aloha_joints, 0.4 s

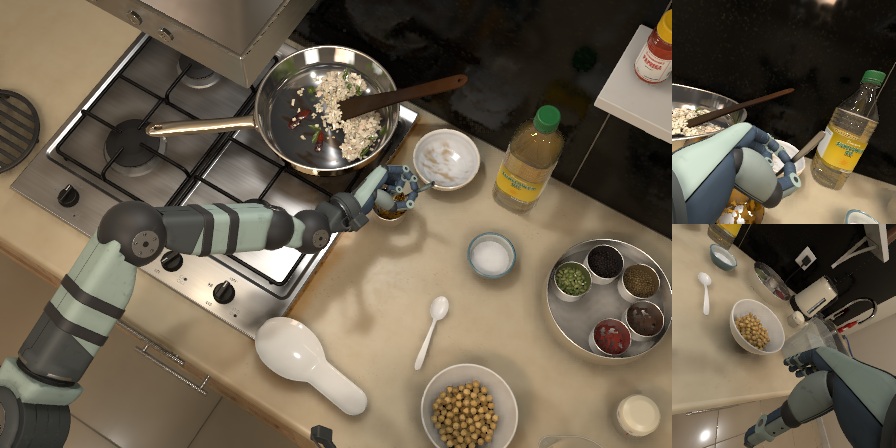R joints 133 -5 57 82 57 -11 -2, 561 34 129, 0 0 -100, 100 0 0, 81, tips 13 -10 103, 18 89 104, 3 90 105, -11 90 102. L joints 122 44 14 76 -1 33 37, 708 478 104, 91 -25 -34, -30 -95 -9, 0, tips 15 -31 91, 16 -44 92, 5 -38 53, -9 -36 47. Torso joints 691. Camera 464 -82 1388, 7 38 -92, 98 -22 -2
[2.128, 0.769, 0.247, 1.333, -0.022, 0.578, 0.646, 0.00, 0.015, -0.031, 0.091, 0.016, -0.044, 0.092, 0.005, -0.038, 0.053, -0.009, -0.036, 0.047, 2.330, -0.083, 0.988, 1.431, 0.996, -0.188, -0.035, 1.00, 0.013, -0.010, 0.103, 0.018, 0.089, 0.104, 0.003, 0.090, 0.105, -0.011, 0.090, 0.102, 0.691]

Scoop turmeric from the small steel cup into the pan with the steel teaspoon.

[2.118, 0.776, 0.261, 1.330, -0.015, 0.576, 0.667, 0.00, 0.017, -0.039, 0.086, 0.017, -0.038, 0.089, 0.005, -0.038, 0.053, -0.009, -0.036, 0.047, 2.330, -0.084, 0.988, 1.430, 0.996, -0.189, -0.035, 1.00, 0.013, -0.010, 0.103, 0.018, 0.089, 0.104, 0.003, 0.090, 0.105, -0.011, 0.090, 0.102, 0.691]
